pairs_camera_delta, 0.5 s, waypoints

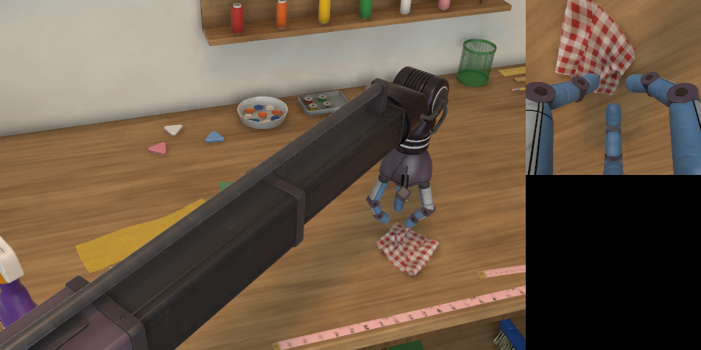R 242 70 1101, 0 80 60, -72 -42 56, 32, tips 0 -25 146, 20 12 145, -21 12 145. Camera 1580, 0 -80 -60

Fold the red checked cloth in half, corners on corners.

position x=+0 y=+15 z=+12 rotation rx=+0.1 ry=-0.1 rz=-0.1 grip=+8 thumb thumb_x=+0 thumb_y=-3 thumb_z=+1 index index_x=+4 index_y=+2 index_z=+1 middle middle_x=-4 middle_y=+2 middle_z=+1
